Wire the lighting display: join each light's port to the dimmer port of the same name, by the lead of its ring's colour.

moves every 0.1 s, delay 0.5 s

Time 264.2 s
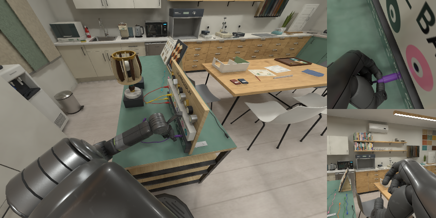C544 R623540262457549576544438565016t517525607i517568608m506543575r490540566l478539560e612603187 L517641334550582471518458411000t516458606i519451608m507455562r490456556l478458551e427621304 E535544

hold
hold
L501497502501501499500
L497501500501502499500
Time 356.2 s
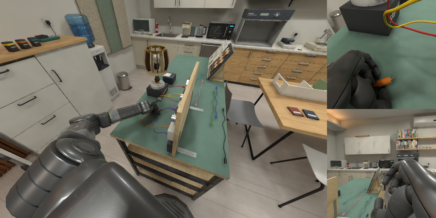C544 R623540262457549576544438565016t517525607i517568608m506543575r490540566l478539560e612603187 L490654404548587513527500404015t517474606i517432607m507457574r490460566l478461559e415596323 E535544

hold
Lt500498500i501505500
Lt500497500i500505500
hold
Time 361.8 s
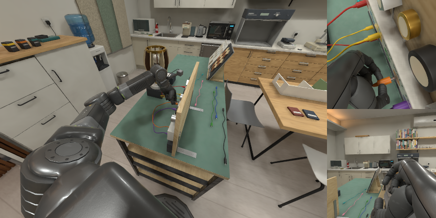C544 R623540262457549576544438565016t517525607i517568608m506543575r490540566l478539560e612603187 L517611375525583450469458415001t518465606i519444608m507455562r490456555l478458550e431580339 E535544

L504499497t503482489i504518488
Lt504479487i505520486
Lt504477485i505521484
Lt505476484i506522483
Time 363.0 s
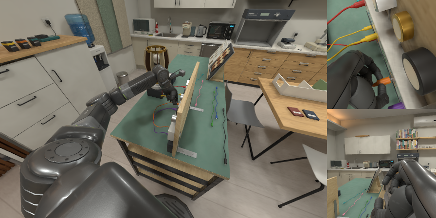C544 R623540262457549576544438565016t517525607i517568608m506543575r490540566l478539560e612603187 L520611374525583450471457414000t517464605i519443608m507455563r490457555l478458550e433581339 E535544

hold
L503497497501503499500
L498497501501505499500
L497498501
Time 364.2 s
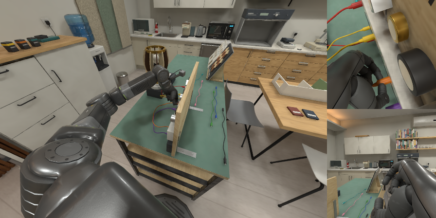C544 R623540262457549576544438565016t517525607i517568608m506543575r490540566l478539560e612603187 L519611374525583450470458415000t518464606i518444608m507455563r490457555l478458550e432581339 E535544

L499498500t501491495i502509495
Lt500501500i500501500
L499498500i500499500
Lt500502500i499498500
Lt500502499i500498499
Lt500505500i499496499m500500501
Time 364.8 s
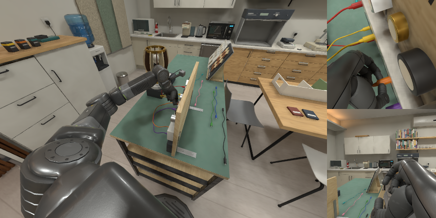C544 R623540262457549576544438565016t517525607i517568608m506543575r490540566l478539560e612603187 L519611374525583450470458414000t518465606i519443608m507455563r490457555l478458550e432581339 E535544

Lt500509500i499490499m500501505r500501502l500501501
Lt500506501i499491500m500502507r500502506l500501504
Li499495500m500502508r500502505l501503507
Li500499500m500500506r500501507l501502504
Lm500499504l500501502
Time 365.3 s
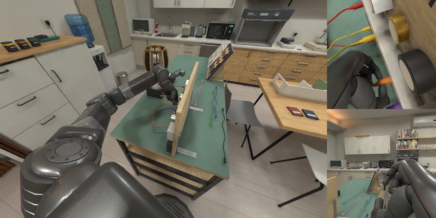C544 R623540262457549576544438565016t517525607i517568608m506543575r490540566l478539560e612603187 L519611374525583450470458414006t518468606i518440608m507455563r490457555l478458550e432581339 E535544

L499498500m500499503r500500504l500500502
L496489501
L491479502r500500502
L487467503504500497500l500500502
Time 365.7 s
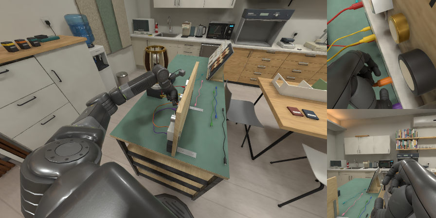C544 R623540262457549576544438565016t517525607i517568608m506543575r490540566l478539560e612603187 L519611374525583450470458415015t518474607i517432608m507457571r490459561l479460556e432581339 E535544

L485461504508501493500
L487457504511501489500
L491456502513502487500l501500501
L495457500514503486500
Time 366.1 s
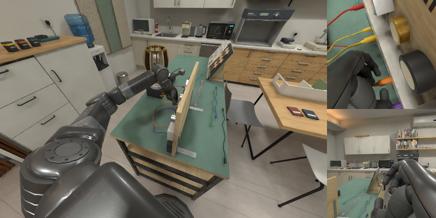C544 R623540262457549576544438565016t517525607i517568608m506543575r490540566l478539560e612603187 L518607374525583450470458414015t518474607i517432608m507456574r490459565l478461558e432579339 E535544

L497458500514503485500
L499459500513504485500
L499459500513504485500
L499460499512505485500
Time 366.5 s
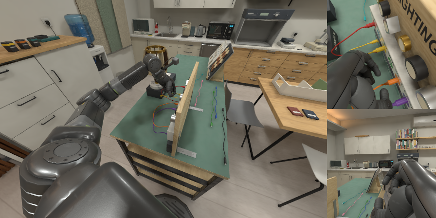C544 R623540262457549576544438565016t517525607i517568608m506543575r490540566l478539560e612603187 L514592376535585461464474410015t518474607i517432608m507456574r490459566l478461559e424575338 E535544

L499459499512505484500
L498459498512505484500e485494492
L497460498512506485500e485494492
L493461495512506485500e484495490
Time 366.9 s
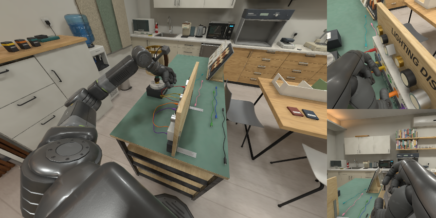C544 R623540262457549576544438565016t517525607i517568608m506543575r490540566l478539560e612603187 L514576377550583475457499410015t518474607i517432608m507456574r490459566l479461560e417573335 E535544

L489463492511507484500e481496487
L483469488511507484500
L478473486511508484500
L477480484509507487500
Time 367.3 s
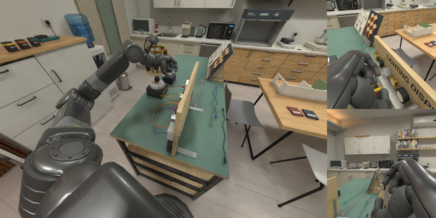C544 R623540262457549576544438565016t517525607i517568608m506543575r490540566l478539560e612603187 L514559377565574484453523415015t518474607i517432608m507456574r490459566l479461560e411571332 E535544

L480487485508506489500e480500479
L483492486507506491500e493523486
L478494484505505492500e503546488
L467493478503504494500
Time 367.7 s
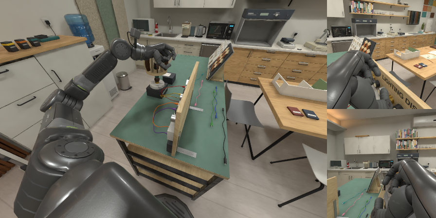C544 R623540262457549576544438565016t517525607i517568608m506543575r490540566l478539560e612603187 L508546373578561487452546425015t518474607i517432608m507456574r490459566l479461560e401568325 E535544

L463494476502502496500
L468495479
L479496485
hold
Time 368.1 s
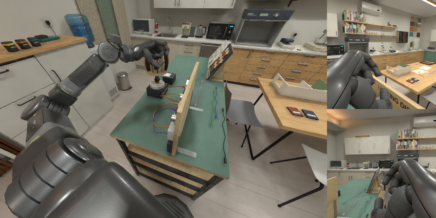C544 R623540262457549576544438565016t517525607i517568608m506543575r490540566l478539560e612603187 L500542367585551487454559434015t518474607i517432608m507456574r490459566l479461560e397574318 E535544

hold
hold
hold
hold
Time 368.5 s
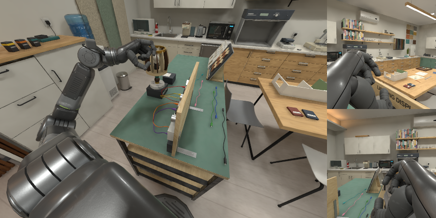C544 R623540262457549576544438565016t517525607i517568608m506543575r490540566l478539560e612603187 L488540359587548486456562436015t518474607i517432608m507456574r490459566l479461560e398588312 E535544

hold
B500499501
B500496506
B499491513
